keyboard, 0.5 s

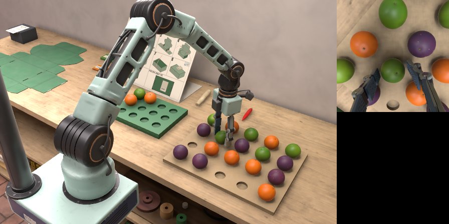R 205 796 1016, 0 100 0, 42 0 -91, 64. Base. Camera 842, 0 56 83, 100 0 0

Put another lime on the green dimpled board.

> f2 x16
